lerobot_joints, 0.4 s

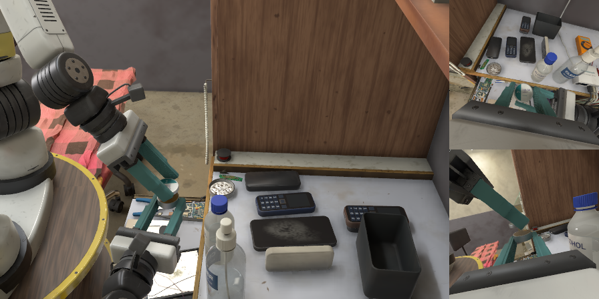R joints -87 -75 -111 140 25 29 48, 431 -84 202, 33 94 0, 94 -33 0, 40. L joints -40 4 10 140 111 -30 96, 433 -82 252, 59 -12 -80, -19 -98 0, 45. Camera 468 -764 834, 8 80 -60, 99 -10 0
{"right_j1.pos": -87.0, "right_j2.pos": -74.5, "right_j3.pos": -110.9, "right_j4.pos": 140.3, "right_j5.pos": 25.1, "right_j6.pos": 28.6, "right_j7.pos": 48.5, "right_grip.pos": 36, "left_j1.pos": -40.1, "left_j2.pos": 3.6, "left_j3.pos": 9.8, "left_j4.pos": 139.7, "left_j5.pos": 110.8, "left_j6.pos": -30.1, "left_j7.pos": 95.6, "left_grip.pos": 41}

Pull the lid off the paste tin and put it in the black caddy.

{"right_j1.pos": -87.0, "right_j2.pos": -74.5, "right_j3.pos": -110.9, "right_j4.pos": 140.3, "right_j5.pos": 25.1, "right_j6.pos": 28.6, "right_j7.pos": 48.5, "right_grip.pos": 27, "left_j1.pos": -40.0, "left_j2.pos": 2.9, "left_j3.pos": 9.9, "left_j4.pos": 139.2, "left_j5.pos": 112.6, "left_j6.pos": -30.5, "left_j7.pos": 93.6, "left_grip.pos": 32}
